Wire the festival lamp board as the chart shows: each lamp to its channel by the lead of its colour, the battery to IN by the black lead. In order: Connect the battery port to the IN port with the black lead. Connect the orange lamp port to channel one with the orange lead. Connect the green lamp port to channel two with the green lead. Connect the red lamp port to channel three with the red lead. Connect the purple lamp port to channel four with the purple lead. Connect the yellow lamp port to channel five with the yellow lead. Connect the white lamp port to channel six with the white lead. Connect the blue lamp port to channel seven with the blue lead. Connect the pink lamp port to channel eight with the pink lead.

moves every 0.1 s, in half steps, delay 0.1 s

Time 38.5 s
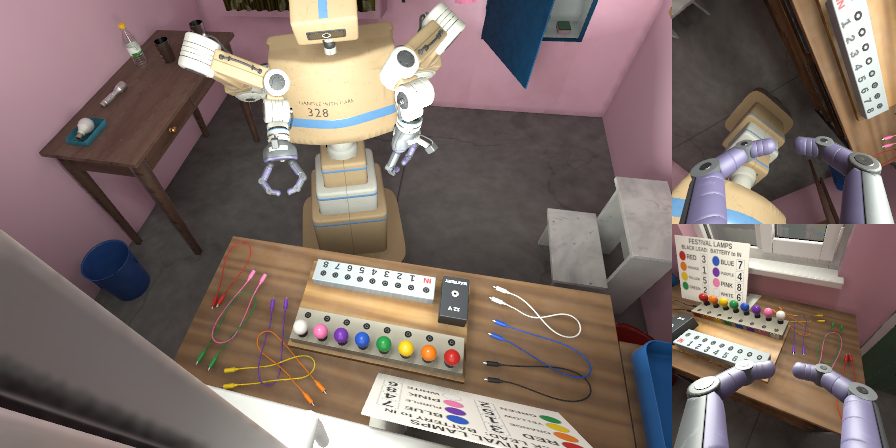C553 R442700423504555416400500496017t500483630i500516630e395636486 L521700440489599503434496425018t500518630i500483631e550634493

R499552502e492584461 L501552504e506548493
R501548504e495574472 L501546504e503546495
R501544502e498560483 L499542504e501544496
R501534502e500544494 L499536504e497542497
R501520504e498532501 L501522504e491532502
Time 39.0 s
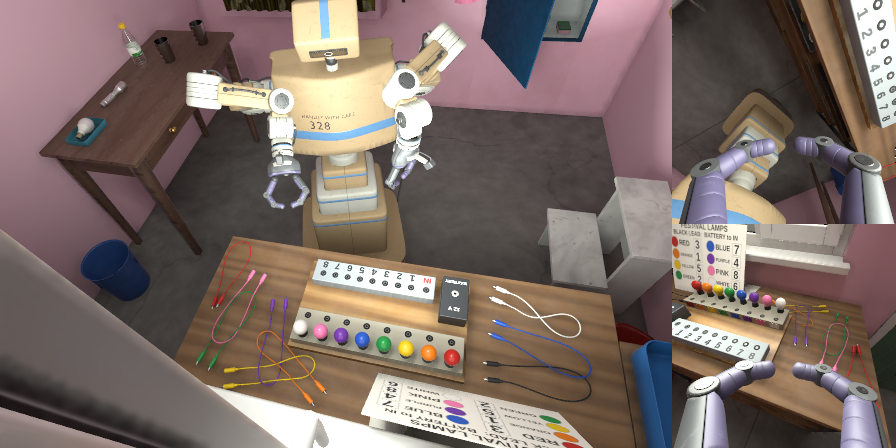C553 R442714422504555416400500496017t500483630i500516630e394653480 L521713440489599503434495425018t500518630i500483631e552645492

R501502504 L501504504
R499496504
hold
hold
hold
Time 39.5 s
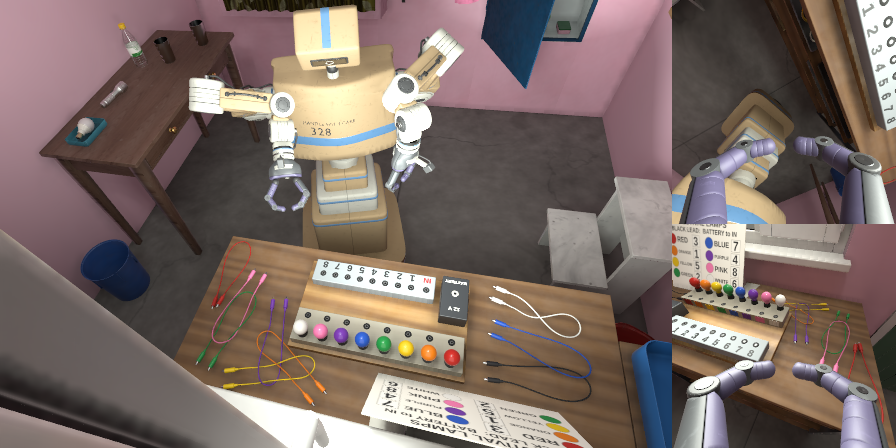C553 R442715423504554416400500496017t500483630i500516630e393654481 L521715441489599503434495425018t500518630i500483631e552646493

B501501499
B505505497
B511511494
B517517491
B524522487
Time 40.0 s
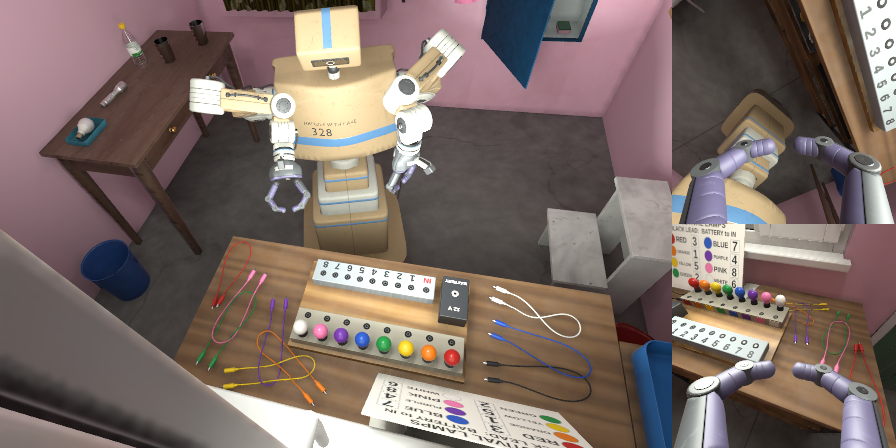C553 R443715420503554416400500497017t500483630i500516630e396654478 L522715437490599503433495426018t500518630i500483631e555647488

R504498501 B529527484
B534532481
B539537478
B543540476
B546543475
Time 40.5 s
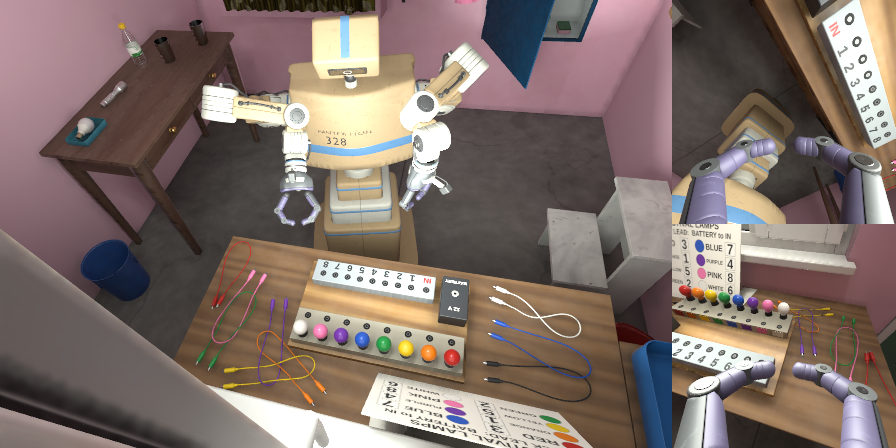C553 R451715406497554416400500503017t500483630i500516630e409654467 L532715418490599504428495430018t500518630i500483631e568647465

B548545473
B548546473
B550547472
B550546473
B548545474
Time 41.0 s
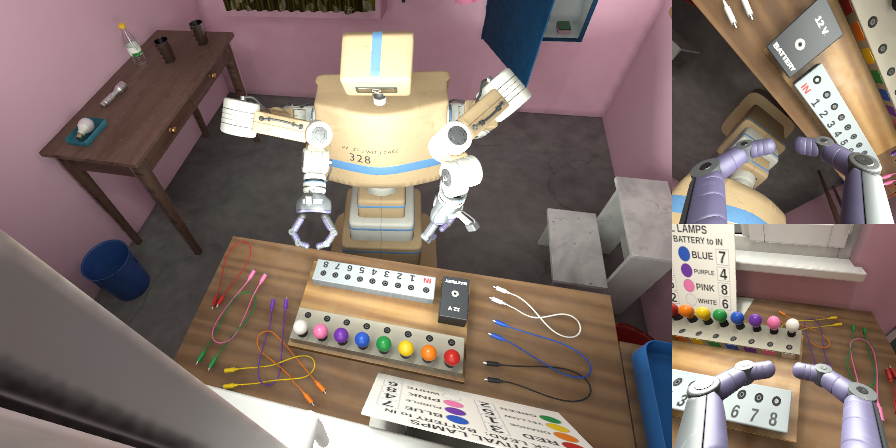C553 R460715387490554417401500512017t500483630i500516630e422654453 L542715392490599505423495437018t500518630i500483631e580646439

B545542475
B541539477
B537535480
B532530482
B528526484
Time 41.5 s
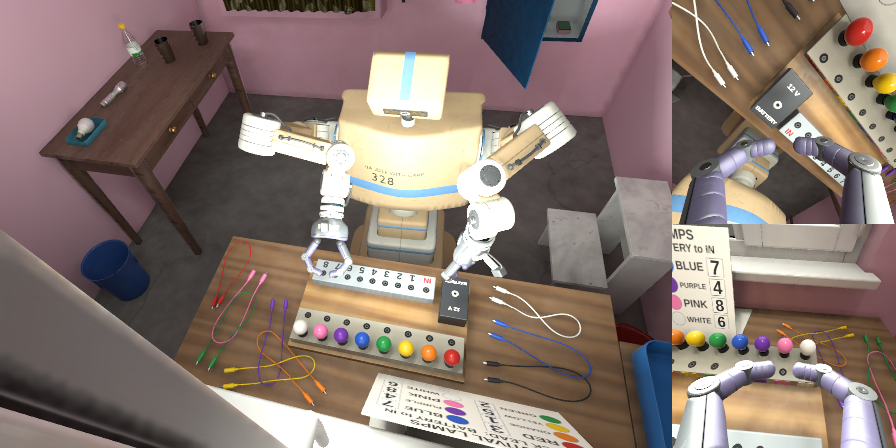C553 R469715366482554418402500521017t500483630i500516630e437654434 L550715363490599506417495444018t500518630i500483631e593646404

B522521488
B515514492
B508508495
hold
hold
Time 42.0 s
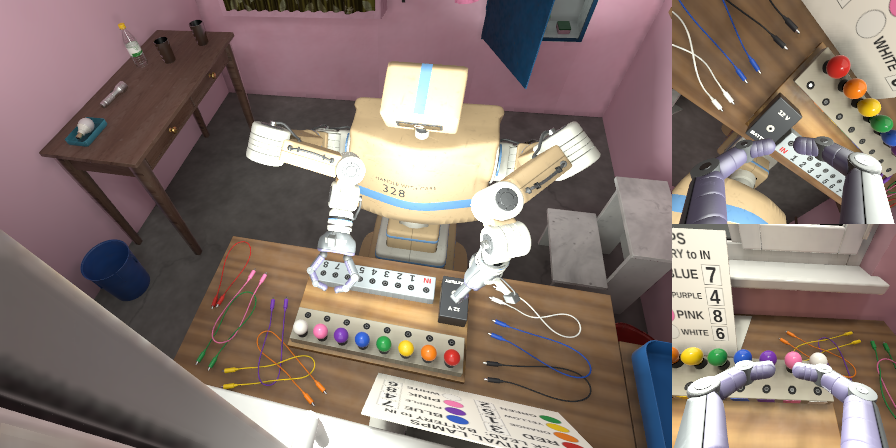C553 R471715358480555419403500524017t500483630i500516630e441654428 L552715353491599506415495447018t500518630i500483631e596646395

hold
hold
hold
hold
hold
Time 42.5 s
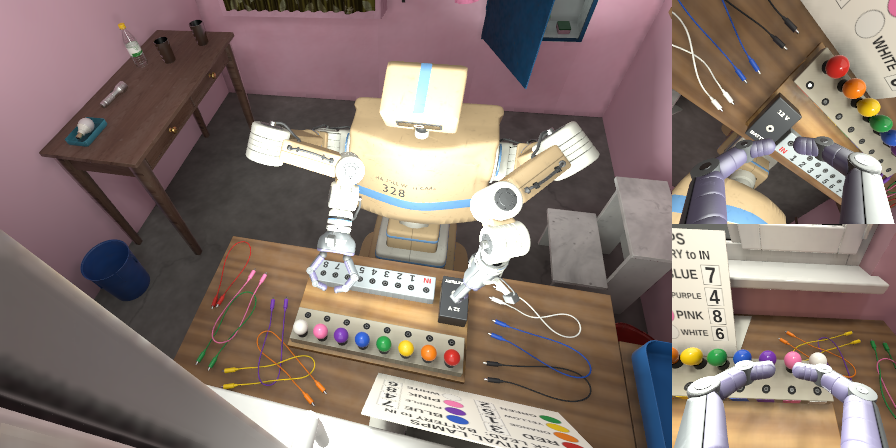C553 R471715358480555419403500524017t500483630i500516630e441654428 L552715353491599506415495447018t500518630i500483631e596646394

L508508494500492500500
L516520479501480502500
L528540458505462503500
L539556440507448504500
L549570426507436504500
L554578421507430506500
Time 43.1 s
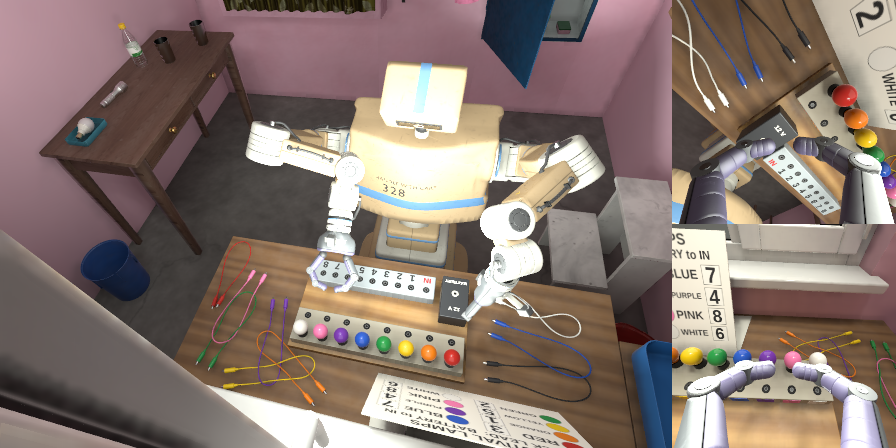C553 R471715358480554419403500524017t500483630i500516630e441654428 L558725343487599507434497425018t500518630i500483631e601656385

L550576429507436506500
L544574437505444505500
L528564458503462503500
L517556476501476502500
L505536491500488500500
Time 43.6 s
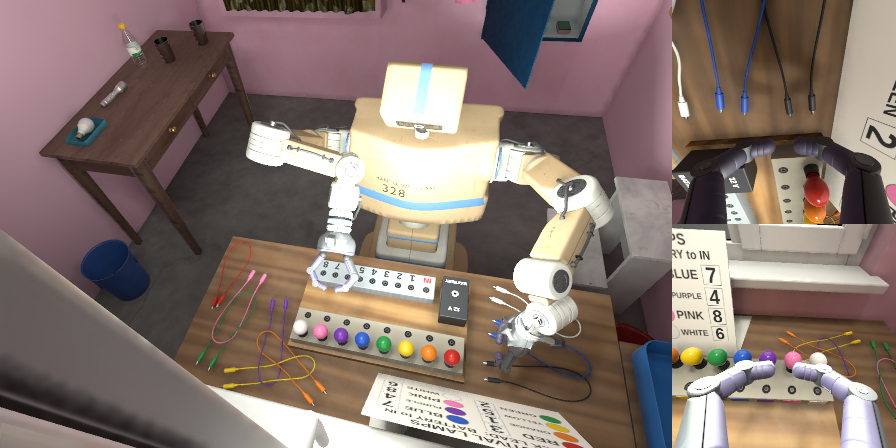C553 R471715358480554419403500524017t500483630i500516630e441654428 L568744327480598506476500403018t500518630i500483631e606670375

L502520499498496499500
L499508504
hold
L499498504
hold
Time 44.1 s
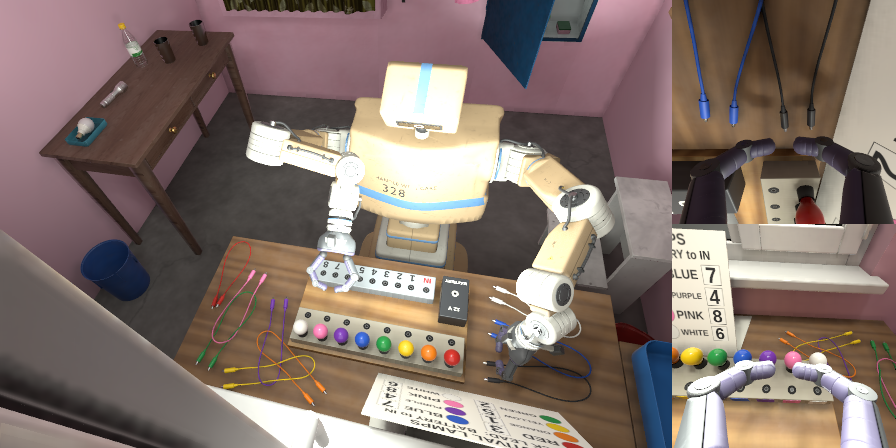C553 R471715358480554419403500524017t500483630i500516630e441654428 L568748326480598504479500402018t500518630i500483631e607672374

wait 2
L501488504500494500500
L501482504500490500500
L503482505500486500500
L503490503500484500500
L503502503500486500500
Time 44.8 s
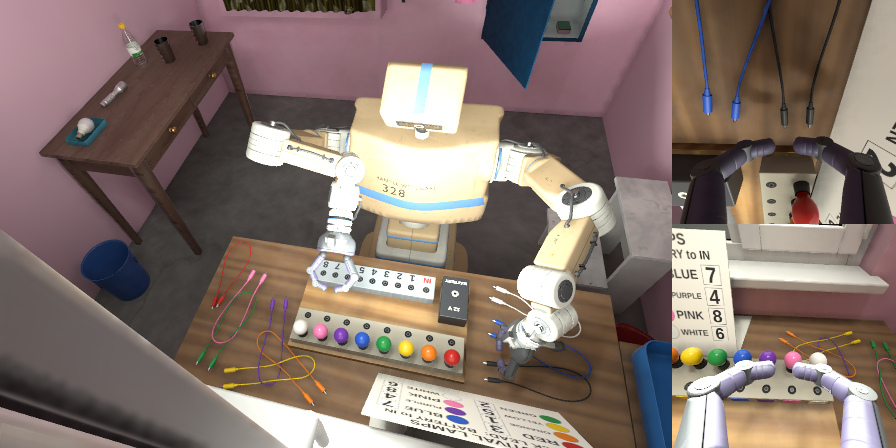C553 R471715358480554419403500524017t500483630i500516630e441654428 L569746326479598503486500401018t500518630i500483631e609671375

L501512504500490500500
L501514504
L501512504
hold
hold
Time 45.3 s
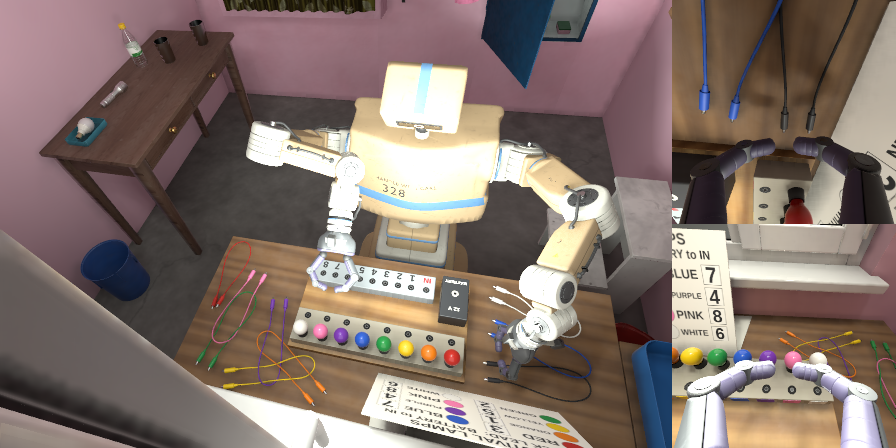C553 R471715358480555419403500524017t500483630i500516630e441654428 L569749326479598502492500400018t500518630i500483631e611672374

hold
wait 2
L496508491500504500500
L494518478500508500500
L491530464500510500500
L489536458500512500500
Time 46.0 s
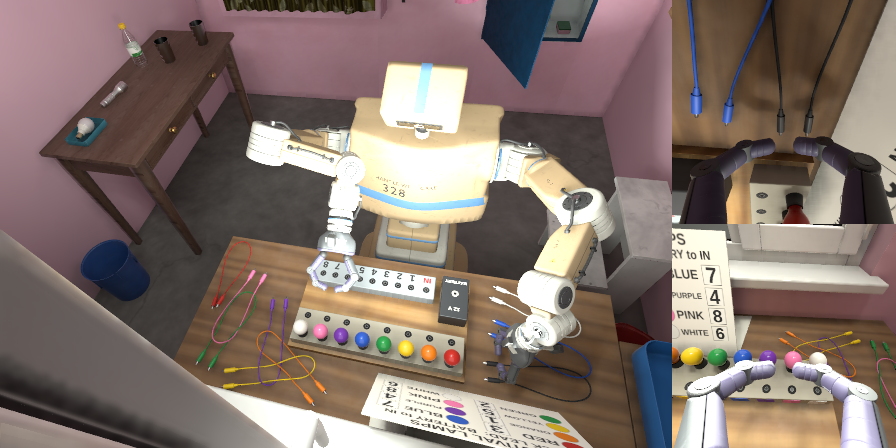C553 R471715358480554419403500524017t500483630i500516630e441654428 L569751323479598503490500401018t500518630i500483631e607674373

L489538464498510499500
L492538475498506499500
L499530489
L501518498
L501506502
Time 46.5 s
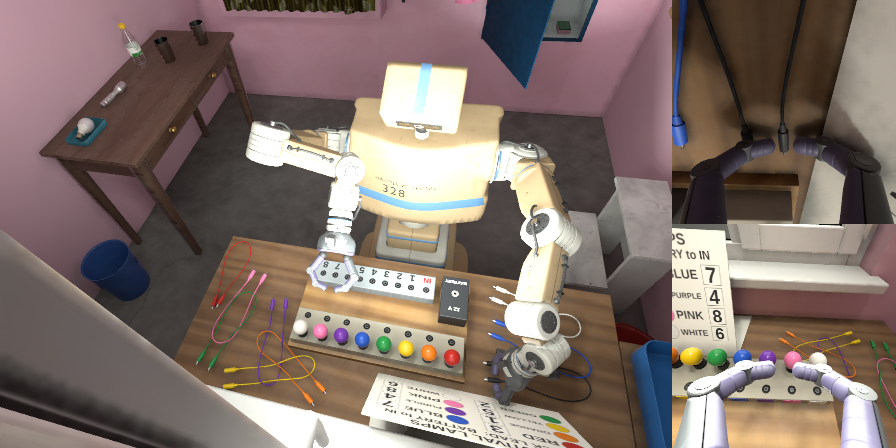C553 R471715358480554419403500524017t500483630i500516630e441654428 L566760315480598505483501402018t500518630i500483631e594685371

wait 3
Lt500499500
hold
hold
Li500499501
L501500504
Lt500501500
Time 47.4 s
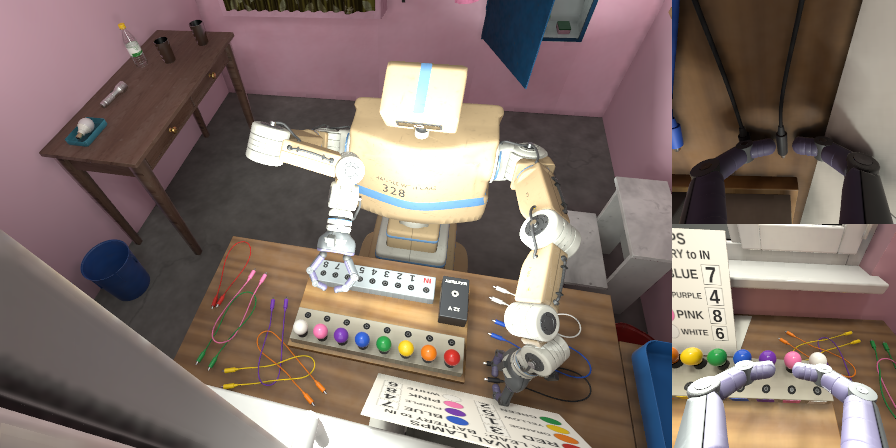C553 R471715358480555419403500524017t500483630i500516630e441654428 L566761315480598504483501401016t500517630i500484630e594686371

hold
hold
hold
L502502501498500501500
L503504497i500499501
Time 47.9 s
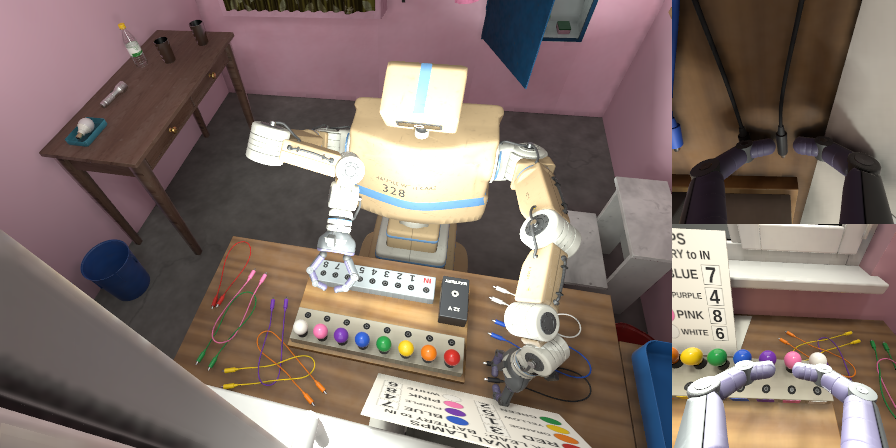C553 R471715358480554419403500524017t500483630i500516630e441654428 L566761315480598504483501401017t500518630i500484630e594685371

hold
L502504501498500499500i500499501
Lt500500499
hold
Li500500499
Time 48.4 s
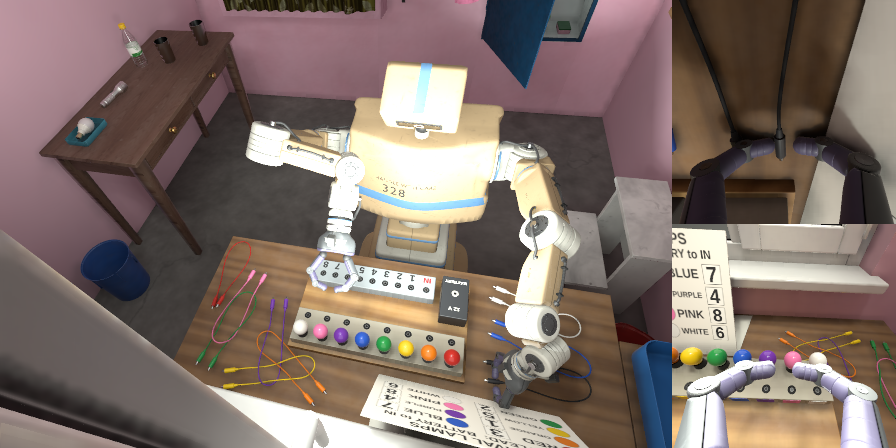C553 R471715358480554419403500524017t500483630i500516630e441654428 L567762314479598503483499402018t500518630i500483631e594686370

hold
hold
Lt500500501
L500500506
hold
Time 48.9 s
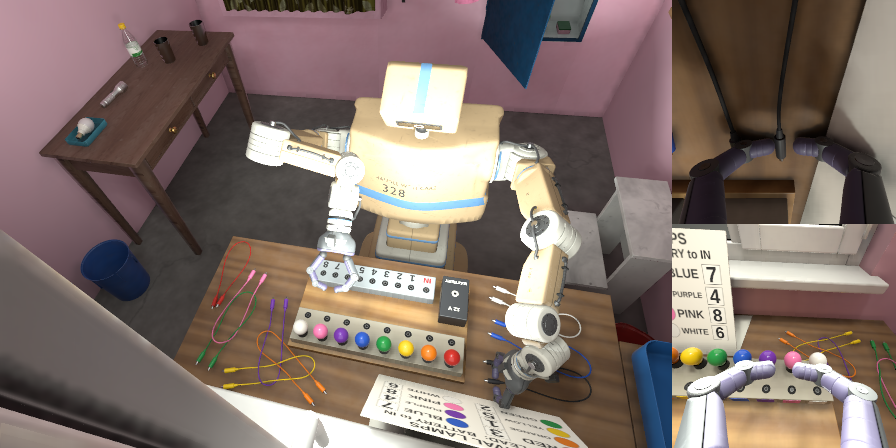C553 R471715358480554419403500524017t500483630i500516630e441654428 L567762314479598503483499402018t500517630i500483630e594686370

L500500506
L501500504
L501502504
hold
L500500506
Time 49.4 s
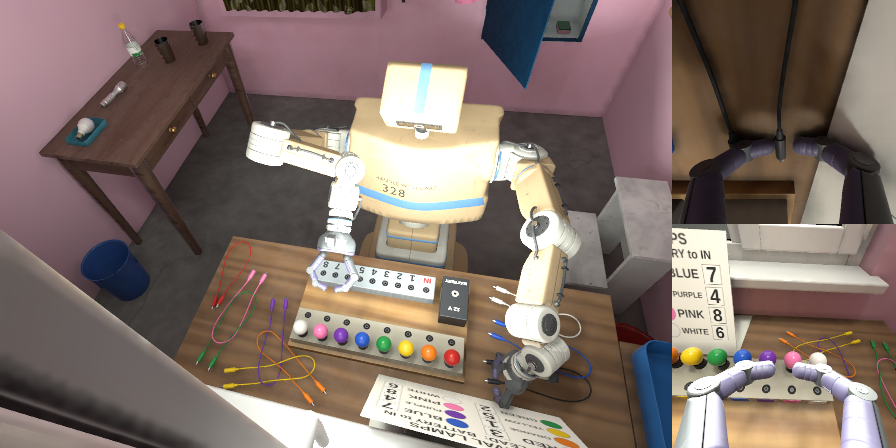C553 R471715358480554419403500524017t500483630i500516630e441654428 L567762314479598502483499402018t500517630i500483630e594686370

hold
hold
L502498509502500501500
L501496513i500501501
L501496513
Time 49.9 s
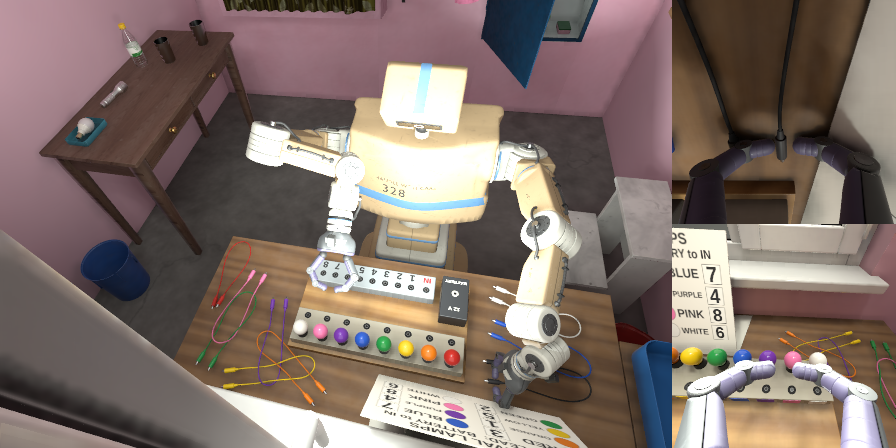C553 R471715358480555419403500524017t500483630i500516630e441654428 L567762314479598503483499402018t500517630i500483630e594686370

L501496513502500499500
hold
Li500499500
hold
hold
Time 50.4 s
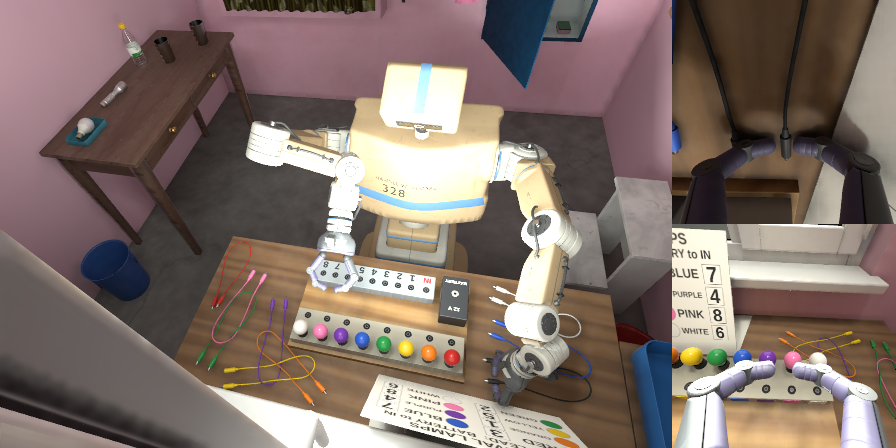C553 R471715358480554419403500524017t500483630i500516630e441654428 L567762315480598504483501401017t500517630i500484631e595685371

hold
hold
hold
hold
L500500506i500500499
hold
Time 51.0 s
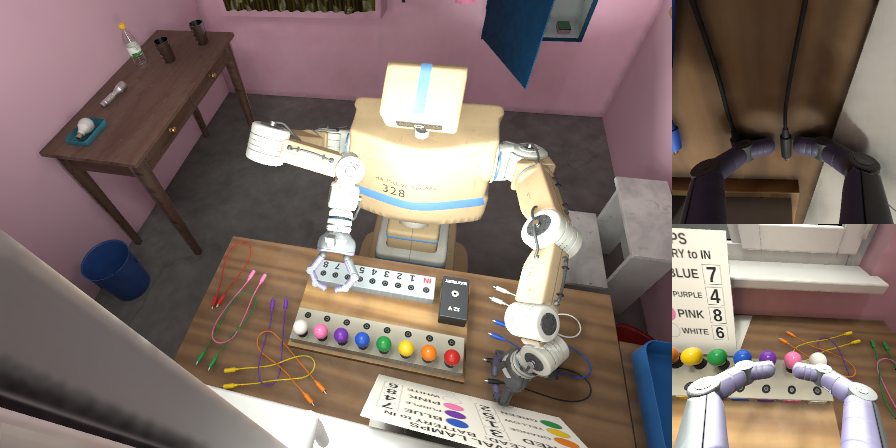C553 R471715358480554419403500524017t500483630i500516630e441654428 L567762315480598504483501402017t500517630i500483631e595685371

L501502504
L501502504
hold
Li500500501
Lt500501501
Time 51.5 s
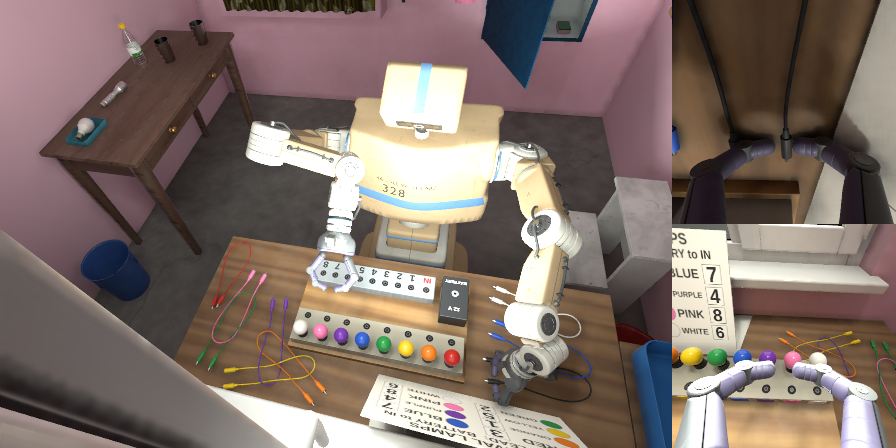C553 R471715358480554419403500524017t500483630i500516630e441654428 L566762315480598504483500402017t500517630i500484630e595686370

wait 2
Lt500496501i500504501
hold
Lt500496500i500505500
Lt500497500i500505500
Lt500501500i500501500
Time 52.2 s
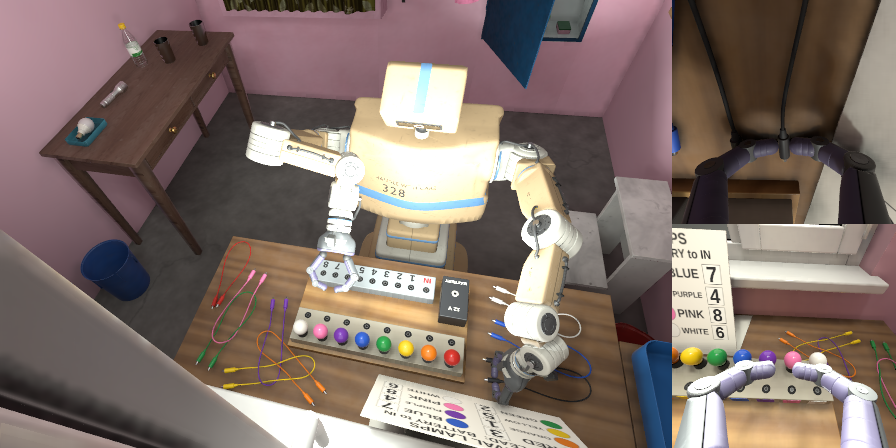C553 R471715358480554419403500524017t500483630i500516630e441654428 L567762315480598504483501401010t500513630i500487630e595686370

Lt500495496i500510494
Lt500488492i500520486
Lt500483488i500526480
Li500524482
Lt500486492i500521486
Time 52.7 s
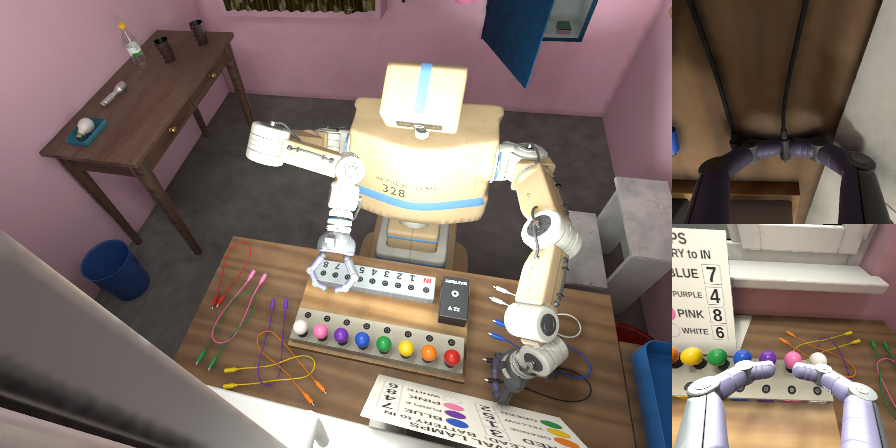C553 R471715358480555419403500524017t500483630i500516630e441654428 L567763315480598504483501402005t500512628i500490629e595686370

Lt500490495i500516491
Lt500493497i500512494
Li500512494
Rt500506500i500495500 L500494506
L500488506t500491495i500515491
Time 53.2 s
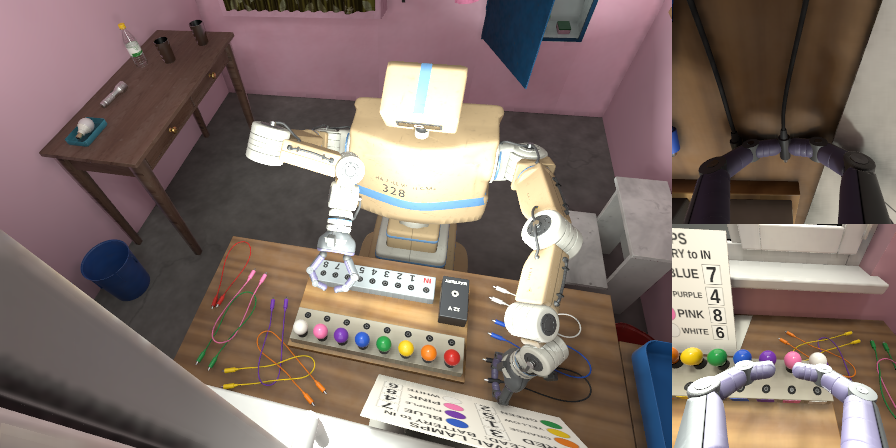C553 R471715358480554419403500524017t500483630i500516630e441654428 L567762315480598504483501402005t500512629i500490629e595686370

L500470508i500514492
Rt500504500i500495500 L502446515t500493496i500512493
Ri500495500 L506418522498504499500
Rt500503500i500495500 L509396529494510498500
Rt500504500i500495500 L513390530489520495500t500491495i500515491
